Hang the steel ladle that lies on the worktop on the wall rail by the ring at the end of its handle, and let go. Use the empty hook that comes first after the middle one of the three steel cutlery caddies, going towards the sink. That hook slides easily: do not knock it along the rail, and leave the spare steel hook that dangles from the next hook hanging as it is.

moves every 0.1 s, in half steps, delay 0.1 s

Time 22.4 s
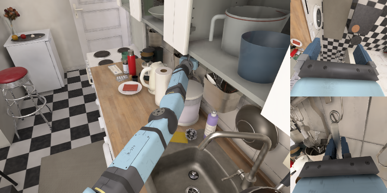C536 R570610498554488583584497445017e515612364 L356550361500600500406500466094e308524276

R500496500
R500496500501500502500
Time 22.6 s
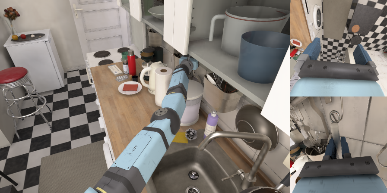C536 R570610498554488583584497445017e516611364 L356550361500600500406500466094e308524276

R498496501504502502500
R497496499505506504500
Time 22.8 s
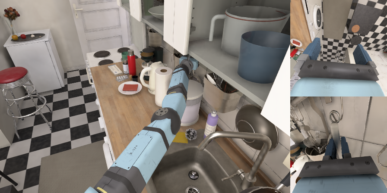C536 R570610498554489583584497445017e516611364 L356550361500600500406500466094e308524276

R497496499506506505500
R497496499505504504500
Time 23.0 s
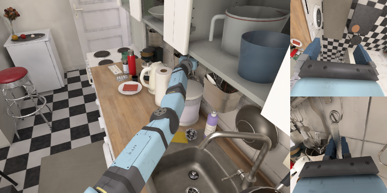C536 R570610498556489582582500443017e515611364 L356550361500600500406500466094e308524276

R497496499504502502500
hold
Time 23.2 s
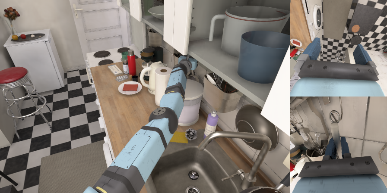C536 R570610498558488581581502442017e514611365 L356550362500600500406500466094e308524276

hold
hold
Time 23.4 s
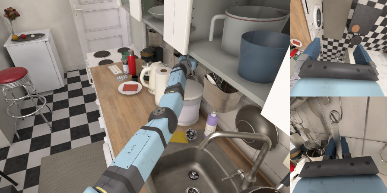C536 R569610498558488581581503442017e514611365 L356550361500600500406500466094e308524276

R500498500
R500500500503500501500
R500502500
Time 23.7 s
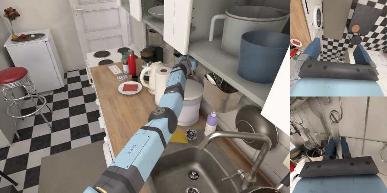C536 R569610498558488581581503442017e513612365 L356550361500600500406500466094e308524276

R502504499
hold
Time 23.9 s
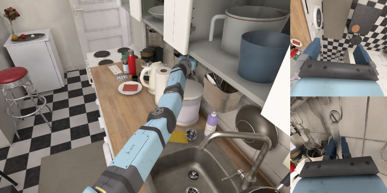C536 R569610498558488580581504442017e513612366 L356550361500600500406500466094e308524276

hold
hold
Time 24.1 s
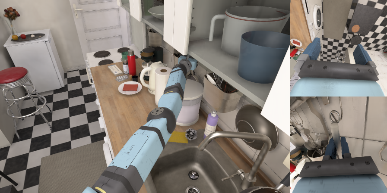C536 R569610498558488580581504442017e513612366 L356550361500600500406500466094e308524276

R500500500
R499496498502500499500
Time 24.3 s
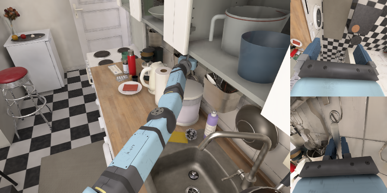C536 R569610498558488580581504442017e513612366 L356550361500600500406500466094e308524276

R497492499503502501500
R496490501
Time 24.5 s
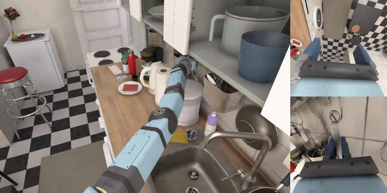C536 R569610498558488580581504442017e514612365 L356550362500600500406500466094e308524276

R496490501504502502500
hold
